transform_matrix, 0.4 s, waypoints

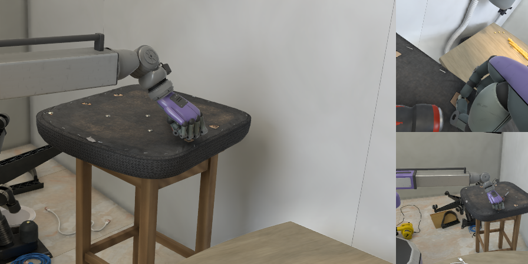R 553 730 200, 4 19 -98, 98 -18 0, 0, tips 18 38 103, 19 57 103, 7 34 78, -8 29 71, -17 31 63. Camera 964 -712 783, -24 90 -35, 96 28 7
matrix: 0.171 0.985 0.038 0.553 0.966 -0.175 0.192 0.730 0.196 0.004 -0.981 0.200; gripper: 0.000; thumb: 0.018 0.038 0.103; index: 0.019 0.057 0.103; middle: 0.007 0.034 0.078; ring: -0.008 0.029 0.071; little: -0.017 0.031 0.063

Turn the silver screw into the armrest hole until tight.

matrix: 0.042 0.999 0.008 0.554 0.984 -0.043 0.173 0.728 0.173 0.001 -0.985 0.201; thumb: 0.018 0.037 0.103; index: 0.019 0.058 0.103; middle: 0.007 0.034 0.077; ring: -0.008 0.029 0.069; little: -0.017 0.031 0.062
